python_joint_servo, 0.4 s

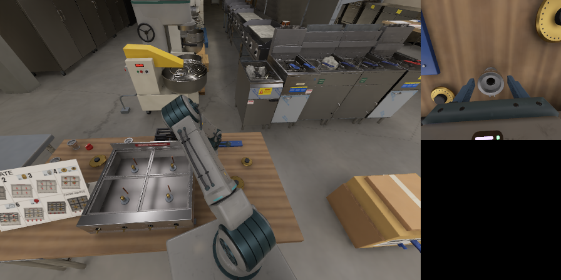R joints -14 61 -35 104 59 36 47, 546 -107 56, 1 0 -100, -96 27 -1, 74. Torso joints 603. Base. Head -21 46. Camera -2 121 855, 64 -25 -72, -36 -93 0
arm.servo_j([-0.240, 1.057, -0.607, 1.816, 1.038, 0.622, 0.813])
arm.gripper.move(0.074)
torso.move(0.603)
base.move(0.000, 0.000, 0.000)
head.move(-0.372, 0.809)

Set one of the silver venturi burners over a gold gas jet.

arm.servo_j([-0.239, 1.058, -0.606, 1.817, 1.039, 0.620, 0.812])
arm.gripper.move(0.034)
